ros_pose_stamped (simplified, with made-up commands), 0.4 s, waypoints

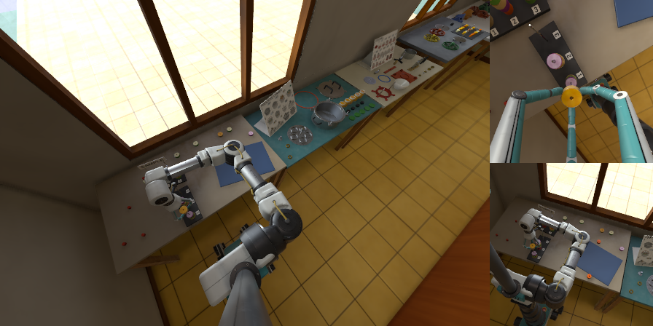R 390 130 182, 0 0 -100, -88 -47 0, 38, tips 0 -25 199, 22 13 199, -21 13 199. Base. Camera 35 -38 1092, 40 -27 -88, -55 -83 0
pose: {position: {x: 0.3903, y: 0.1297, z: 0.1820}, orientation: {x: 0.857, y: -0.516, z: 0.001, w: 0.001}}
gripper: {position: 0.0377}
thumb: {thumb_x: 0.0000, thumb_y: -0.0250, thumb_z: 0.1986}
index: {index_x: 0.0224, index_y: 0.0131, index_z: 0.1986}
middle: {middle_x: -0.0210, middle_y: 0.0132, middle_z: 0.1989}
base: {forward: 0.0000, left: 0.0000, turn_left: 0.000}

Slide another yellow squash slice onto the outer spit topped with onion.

pose: {position: {x: 0.3901, y: 0.1295, z: 0.1712}, orientation: {x: 0.856, y: -0.516, z: -0.001, w: 0.003}}
gripper: {position: 0.0232}
thumb: {thumb_x: 0.0000, thumb_y: -0.0162, thumb_z: 0.1963}
index: {index_x: 0.0099, index_y: 0.0054, index_z: 0.1950}
middle: {middle_x: -0.0084, middle_y: 0.0054, middle_z: 0.1952}
base: {forward: 0.0001, left: -0.0002, turn_left: 0.000}
